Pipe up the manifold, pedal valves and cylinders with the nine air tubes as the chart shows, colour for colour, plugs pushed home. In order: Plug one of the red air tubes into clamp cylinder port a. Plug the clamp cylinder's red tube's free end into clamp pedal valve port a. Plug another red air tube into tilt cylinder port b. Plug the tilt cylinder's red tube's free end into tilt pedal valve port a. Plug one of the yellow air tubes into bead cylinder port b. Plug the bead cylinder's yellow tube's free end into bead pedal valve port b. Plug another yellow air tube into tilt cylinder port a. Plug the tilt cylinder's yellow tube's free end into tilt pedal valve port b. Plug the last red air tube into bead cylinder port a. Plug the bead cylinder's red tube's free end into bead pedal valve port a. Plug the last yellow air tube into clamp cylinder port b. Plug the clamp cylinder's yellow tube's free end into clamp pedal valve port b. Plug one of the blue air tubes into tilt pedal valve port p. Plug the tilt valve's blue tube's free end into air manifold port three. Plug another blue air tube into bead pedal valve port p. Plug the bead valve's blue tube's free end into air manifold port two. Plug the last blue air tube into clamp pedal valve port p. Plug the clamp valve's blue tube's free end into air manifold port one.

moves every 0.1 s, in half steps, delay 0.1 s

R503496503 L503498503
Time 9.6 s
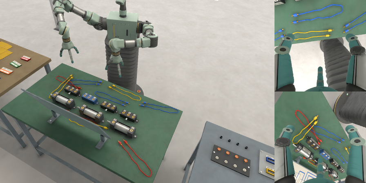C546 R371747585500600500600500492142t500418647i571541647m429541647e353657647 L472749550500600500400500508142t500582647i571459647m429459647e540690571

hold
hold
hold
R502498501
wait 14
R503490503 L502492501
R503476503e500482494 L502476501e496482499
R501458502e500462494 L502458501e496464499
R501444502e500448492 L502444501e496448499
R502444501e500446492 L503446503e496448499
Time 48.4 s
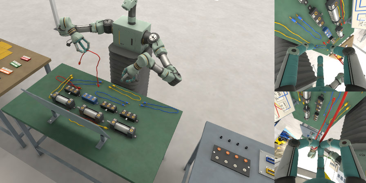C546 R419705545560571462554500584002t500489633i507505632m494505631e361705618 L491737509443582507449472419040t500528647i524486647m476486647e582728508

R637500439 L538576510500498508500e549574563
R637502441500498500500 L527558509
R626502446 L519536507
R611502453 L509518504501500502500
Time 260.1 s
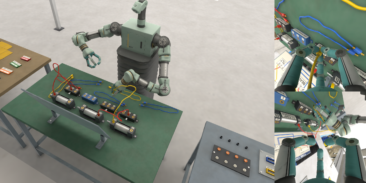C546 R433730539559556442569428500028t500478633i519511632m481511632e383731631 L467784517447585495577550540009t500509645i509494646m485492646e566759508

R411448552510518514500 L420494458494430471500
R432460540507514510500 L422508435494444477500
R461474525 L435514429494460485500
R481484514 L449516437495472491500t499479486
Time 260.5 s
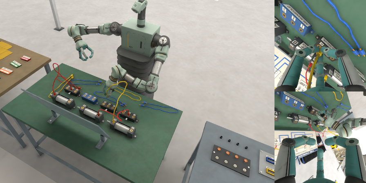C546 R418723547549563440573433489028t500478633i519511632m481511632e380717644 L455784509467592477565540565009t500509645i509494646m485492646e541751505

L470510460
L486504479
hold
Lt499479487i468513474
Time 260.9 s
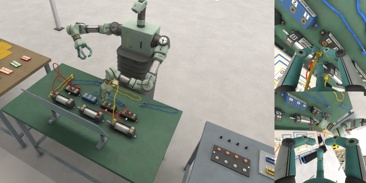C546 R416722548548564440574434488028t500478633i519511632m481511632e380715646 L449786502472592473560539570009t500509645i509494646m485492646e533749507

hold
hold
hold
hold
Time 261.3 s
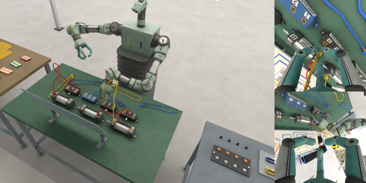C546 R416722548548564440574434488028t500478633i519511632m481511632e380715646 L449786502472592473560539570009t500509645i509494646m485492646e533749507

R504498501 L506498500
Lt499480487m535518470
hold
R504498501
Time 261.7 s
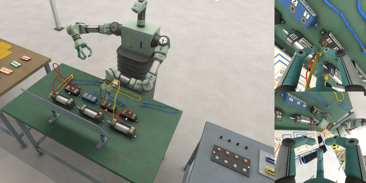C546 R416722548548564440574434488028t500478633i519511632m481511632e380715646 L449786502472592473560539570009t500509645i509494646m485492646e534749507

L502496501t499480487
Lt499480487
Lt499480487m536518470
L502498501t499480487
L502510499499500498500t499480487
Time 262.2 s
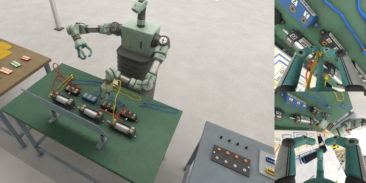C546 R416722548548564440574434488028t500478633i519511632m481511632e380715646 L450786502472592473560539570009t500509645i509494646m486492646e534749507

L504524499499500496500t499480487
L504528499498500494500t499480488
L504524499t499480488
L502518499t499480488
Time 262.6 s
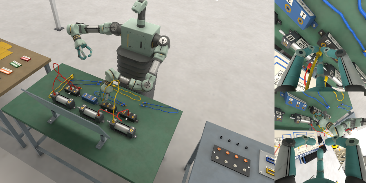C546 R416722548548564440574434488028t500478633i519511632m481511632e380715646 L450790502474592472561538570009t500509645i509494646m486492646e533750508

L502516501500500500500t499480488
L502514501t499480488
L502512501t499480488
Lt499480488
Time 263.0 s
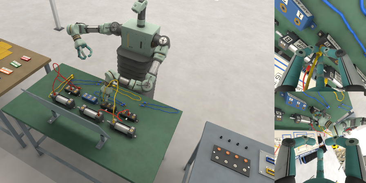C546 R416722548548564440574434488028t500478633i519511632m481511632e380715646 L450793501474593472561538570009t500509645i509494646m486492646e533751509

Lt499480488
L502502501t499480488
Lt499480488
Lt499481488
Lt499481488
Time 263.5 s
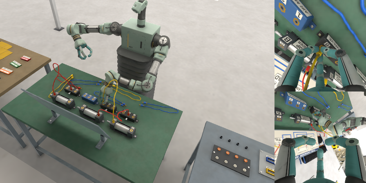C546 R416722548548564440574434488028t500478633i519511632m481511632e380715646 L450793502474592472561538570009t500509645i509494646m486491646e534752509

Lt499481488i468513475
L502508501t498481488
L505516503t498481488m536518469
L505520503t498481488
L505522503t498481488
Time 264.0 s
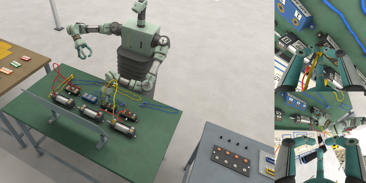C546 R416722548548564440574434488028t500478633i519511632m481511632e380715646 L450794502474592472561538570009t500509645i510494646m486491646e534752509

L505524503t498481488
L505528503t498481489i467513475
L505530503t498482489
L505530503t498482489
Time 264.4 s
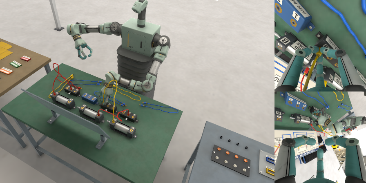C546 R417722548548564440574434488028t500478633i519511632m481511632e380715646 L450796502473592472561539569009t500508644i509493646m486490646e534753510

Lt500478484i470519473m533520474
hold
hold
L505524503
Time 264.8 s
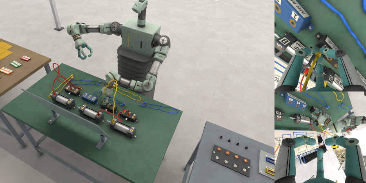C546 R417722548548564440574434488028t500478633i519511632m481511632e380715645 L450797502473592471561539569007t500506643i509496645m485489646e534754510

Lt500481488i470514476
hold
hold
hold
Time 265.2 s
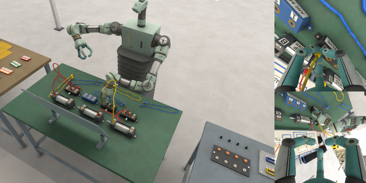C546 R417722548548564440574434488028t500478633i519511632m481511632e380715645 L450797502473592471560539569006t500505642i509498644m485489646e535754510

hold
L504518501
L505514503
L507514502
hold
L507518502
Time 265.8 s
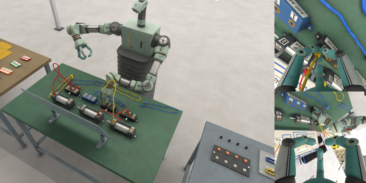C546 R416722548548564440574434488028t500478633i519511632m481511632e380715645 L450797502473592472561539569006t500505642i509498644m486489646e535754510

L507520502
hold
hold
hold
hold
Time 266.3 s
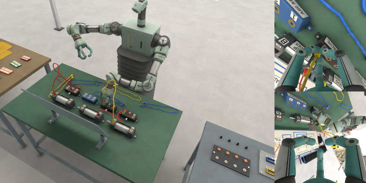C546 R417722548548564440574434488028t500478633i519511632m481511632e380715646 L450797502473592472560539569006t500505642i509497644m486488646e535754510

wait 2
L506508500t500483488i472514478m530521477
L507500502t500492495i486507492m515510492
L507498502t500501500i499500500m500500501
Lt500502500i501499500m499499500
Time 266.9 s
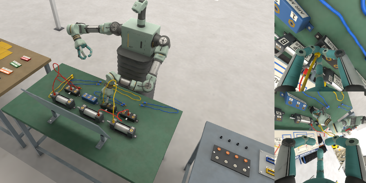C546 R416722548548564440574434488028t500478633i519511632m481511632e380715645 L450797502473592472561539569006t500505643i509497644m485488646e535754510

L504498501t500503500i502498500m498499500
Lt500504500i503498500m498499499
Lt500515503i510493501m492497500
Lt500523504i514489501m489497500
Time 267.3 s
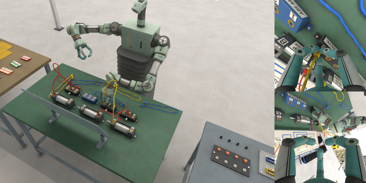C546 R416722548548564440574434488028t500478633i519511632m481511632e380715646 L451797502474593472561538570012t500507642i512496645m483486646e535754510

Lt500526504m493499500
Lt500526505i506495501m498501500
Lt500524505i501499501m501502500
L505508505t500523506
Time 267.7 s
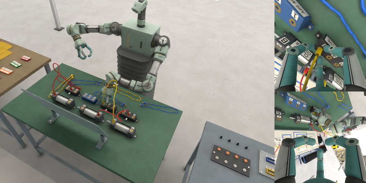C546 R416722548548564440574434488028t500478633i519511632m481511632e380715646 L450796502474592472561538569037t500521642i525486646m474484646e535753509

Lt500523506
L508508506t500523507
L514486513t500523507
L523462523t500524507
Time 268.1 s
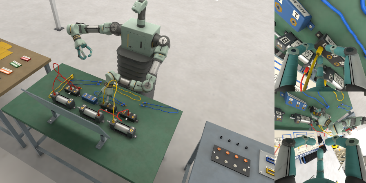C546 R416722548548564440574434488028t500478633i519511632m481511632e380715646 L450795501474592472561538569038t500524642i524486647m475486646e535753509

L541434543501500502500t500522506
L556406561t500494500
L571396584501500504500t500483498
L584394599501502504500t500483497
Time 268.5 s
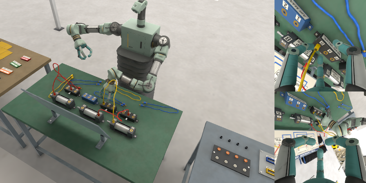C546 R416722548548564440574434488028t500478633i519511632m481511632e380715646 L455787507473592472561538570052t500546650i524486647m475486646e537750507

L591392597498512501500t500490498
L600394584495524495500e510388439
L602414546491546490500e536418451
L600438508486564487500e569462464
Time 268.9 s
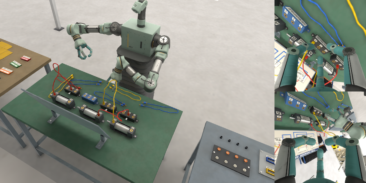C546 R416722548548564440574434488028t500478633i519511632m481511632e380715646 L468771522470592473563540566040t500529647i524486647m475486646e539737498

L593460476484576486500e596506480
L586472460482582486500e610530492
L582478452480584487500e611546505
L579482449478584489500e613548512
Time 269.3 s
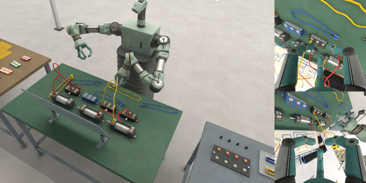C546 R416722548548564440574434488028t500478633i519511632m481511632e380715646 L482763521467592477585539535040t500528647i524486647m475486646e552734493

L579482449476584490500e613548517
L579484449475584492500e608546524
L579482447475584492500e602546530
L579484447474584495500
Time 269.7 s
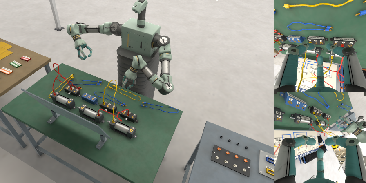C546 R416722548548564440574434488028t500478633i519511632m481511632e380715646 L493760514464591482593536495040t500528647i524486647m475486646e570741496

L581484447472584495500
L581484447472584497500
L579484447470584498500e571534540
L579484449471584500500e566526538
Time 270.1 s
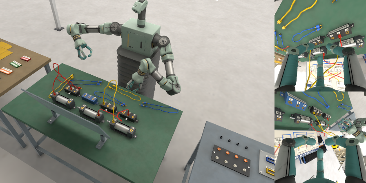C546 R416722548548564440574434488028t500478633i519511632m481511632e380715646 L506758505459590488578529445040t500528647i524486647m475486646e585747502

L579484449469584500500e563518534
L579484449468582503500e567506531
L579482447468582503500e560502529
L579482447466582503500e557496526
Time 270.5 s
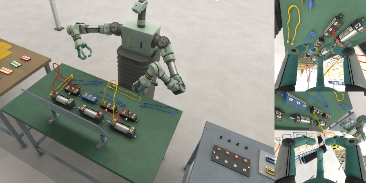C546 R416722548548564440574434488028t500478633i519511632m481511632e380715646 L518755497455589494545517413040t500528647i524486647m475486646e596751507

L579482447466582505500e552492523
L577484450465582508500e555484520
R502498501 L577484450465580508500e554478516
L577484450463578508500e552474515
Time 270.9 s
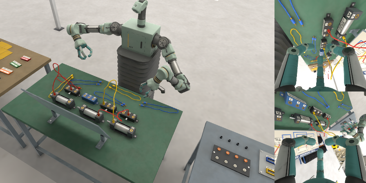C546 R417722548548564440574434488028t500478633i519511632m481511632e380715646 L530753489451587499503501400040t500528647i524486647m475486646e605750512

L572484451465574510500e542476511
L565486457467566509500e533478507
L553488467474554509500e526480505
L541490474479540506500
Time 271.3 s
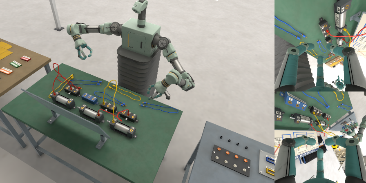C546 R417722548548564440574434488028t500478633i519511632m481511632e380715646 L541751481447585504463482409040t500528647i524486647m475486646e613746514

L525492485487526504500
hold
hold
hold
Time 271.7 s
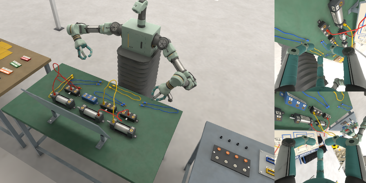C546 R417722548548564440574434488028t500478633i519511632m481511632e380715646 L546750478446584506448473419040t500528647i524486647m475486646e615744514

hold
hold
hold
hold
L501498504
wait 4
B500496500
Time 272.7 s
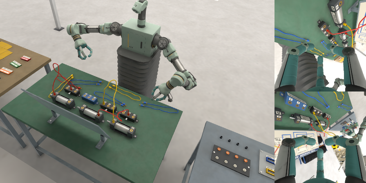C546 R417722548548564440574434488028t500478633i519511632m481511632e380715646 L546750478446584506448473419040t500528647i524486647m475486646e615744515

B500488500
B500479500
L491494507 B500471500
B500463500
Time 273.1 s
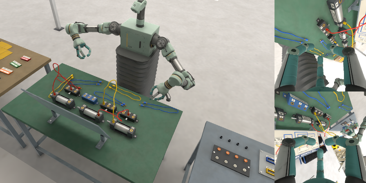C546 R412722550547565440574434488028t500478633i519511632m481511632e376715648 L542750480446584507448473419040t500528647i524486647m475486646e611744517

R494500508500500500500 B500455500
B500449499
B500445499
B500441500
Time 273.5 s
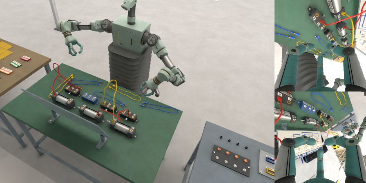C546 R393722560547565440574434487028t500478633i519511632m481511632e360715656 L523750489446584507448473419040t500528647i524486647m475486646e594744525

R501498502 B500437500
B500435499
B500434499
B500434500
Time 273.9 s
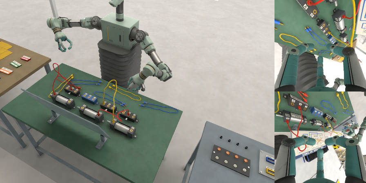C546 R369722572547565440574434487028t500478633i519511632m481511632e336715668 L499750501446584507448473419040t500528647i524486647m475486646e571744537

B500435500
B500438500
B501443499
B501448499
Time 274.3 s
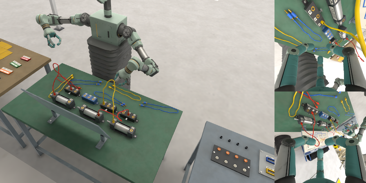C546 R344722584547564440574434487028t500478633i519511632m481511632e311715681 L473749514446584506448473419040t500528647i524486647m475486646e546744549

B500453500
B500460500
B500468500
B500475500
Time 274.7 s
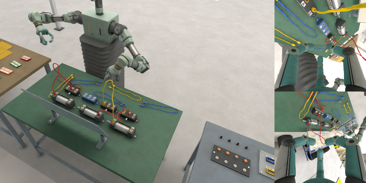C546 R327722593547564440574434487028t500478633i519511632m481511632e293715690 L456749522446584506447473420040t500528647i524486647m475486646e527744558

B500483500
hold
hold
hold
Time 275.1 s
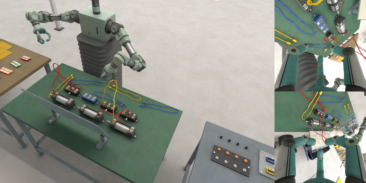C546 R321722596547564440574434487028t500478633i519511632m481511632e286715693 L451749525446584506447473420040t500528647i524486647m475486646e521744562

hold
hold
hold
hold
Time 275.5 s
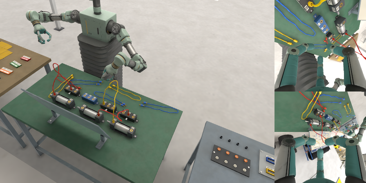C546 R323722595547565440574434487028t500478633i519511632m481511632e286715693 L452750525446584507447473419040t500528647i524486647m475486646e521744561

hold
hold
hold
R499504488510502508500
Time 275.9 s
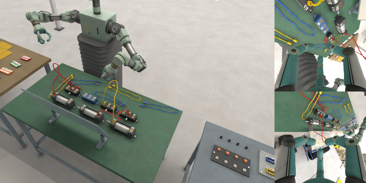C546 R322722595547565440574434487028t500478633i519511632m481511632e286715693 L451750525446584507447473419040t500528647i524486647m475486646e521744561

R494512471523502514500
R491524446537504523500
R493536423548506530500
R502552402556508538500
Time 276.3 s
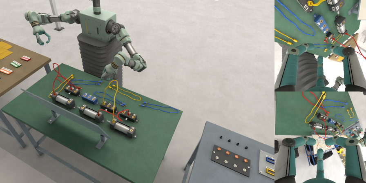C546 R321725591542575448578442478028t500478633i519511632m481511632e285716684 L452750525446584506447473419040t500528647i524486647m475486646e521744561

R513566389560510544500
R526580383557510542500
R536592382552510539500
R543600386545508535500
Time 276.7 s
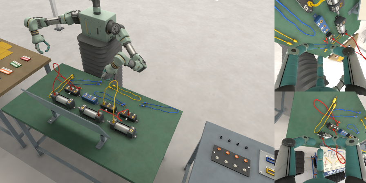C546 R322735576525592471586465462028t500478633i519511632m481511632e286712653 L451750525446584507447473419040t500528647i524486647m475486646e521744561

R549608391538506531500
R551616401530506527500
R553624413524504520500
R552634432516504514500
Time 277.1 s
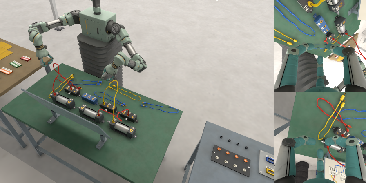C546 R328752558507599493588490454028t500478633i519511632m481511632e297710626 L452750525446584507447473419040t500528647i524486647m475486646e521744561

R549640451509502510500
R545636469
R540624481e544566473
R532600487
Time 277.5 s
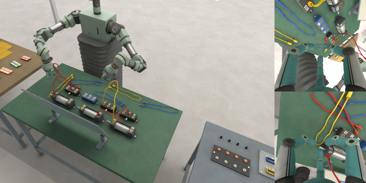C546 R337776548500600501588500452028t500478633i519511632m481511632e308719614 L452750525446584507447473419040t500528647i524486647m475486646e521744561

R523574492
R515544496
hold
hold
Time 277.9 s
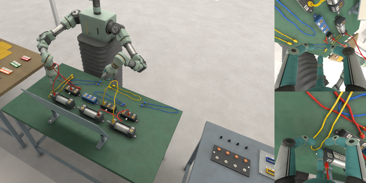C546 R340787547500600500588500452028t500478633i519511632m481511632e313727611 L452750525446584507447473419040t500528647i524486647m475486646e521744561

hold
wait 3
R497498505
R495496505
hold
